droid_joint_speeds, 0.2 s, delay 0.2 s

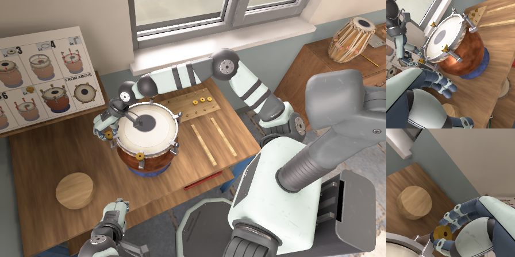R joints 125 3 40 72 15 -26 -46, 610 26 291, 0 0 -100, 66 75 0, 17, tips 12 23 104, 21 51 105, 3 54 105, -8 36 47. L joints 149 73 51 123 57 -29 -88, 397 243 322, -3 -1 -100, -51 86 0, 43, tips 13 -12 105, 20 -67 105, 5 -67 105, -8 -34 55. Torso joints 714. Base. Camera 246 316 1012, 13 -54 -83, -90 -42 13

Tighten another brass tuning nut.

[0.02, 0.01, 0.02, 0.07, 0.05, 0.13, 0.10, 0.97, 0.000, 0.000, 0.000, 0.000, 0.000, 0.000, 0.000, 0.000, 0.000, 0.000, 0.000, 0.000, 0.00, 0.00, 0.00, 0.00, 0.00, 0.00, 0.00, 0.47, 0.000, 0.000, 0.000, 0.000, 0.000, 0.000, 0.000, 0.000, 0.000, 0.000, 0.000, 0.000, 0.000, 0.000, 0.000, 0.00]
